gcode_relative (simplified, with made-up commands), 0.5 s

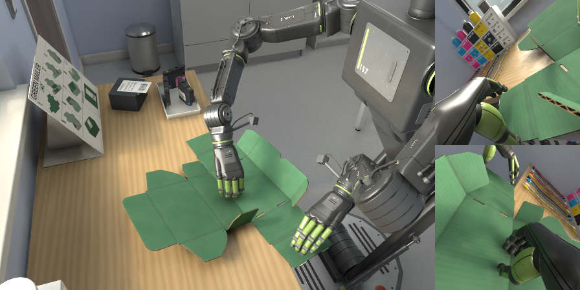R 471 -21 818, 0 -1 -100, 0 100 -1, 25, tips 14 27 124, 21 68 125, 5 66 125, -12 67 122, -28 68 109. L 340 202 818, 30 14 -94, -86 -38 -33, 96, tips 15 14 122, 22 -104 125, 4 -107 125, -12 -107 121, -28 -105 102. Base. Camera 723 672 1641, -21 -72 -66, -96 29 -1

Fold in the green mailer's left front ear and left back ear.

T1 G91 G1 X11.9 Y5.2 Z0.0 A0.2 B0.4 C-5.1 S31.3
T1 M100 (index) 0.7 -2.6 -0.2
T1 M100 (middle) -1.1 -0.3 -0.2
T2 G91 G1 X32.2 Y15.3 Z-0.7 A0.2 B-0.2 C-5.5 S95.8
T2 M100 (thumb) -0.1 -1.0 0.0
